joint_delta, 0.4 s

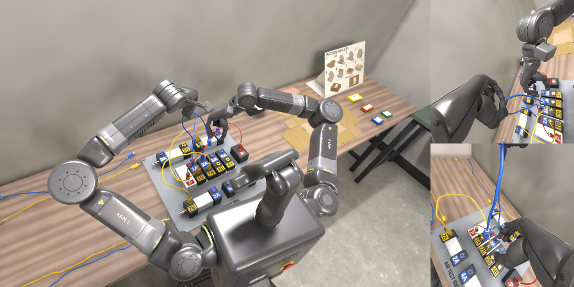R joints 114 38 -91 103 106 -70 34, 433 -53 1096, -29 6 -96, 77 61 -19, 30, tips 15 24 124, 24 69 125, 6 70 125, -10 40 66, -22 39 60. L joints 139 40 -98 104 106 -59 31, 447 56 1243, 14 -12 -98, -76 62 -19, 0, tips 18 -39 107, 20 -52 109, 7 -45 63, -10 -43 56, -22 -42 51. Torso joints 276. Base. Camera -171 291 1863, 56 -32 -76, -39 -92 10

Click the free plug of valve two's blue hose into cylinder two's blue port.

R504489513550469543570501t500500500i500500500m500500500l500500500 Lt500492495i501509494m500500501r500501500l500500500 B500500500
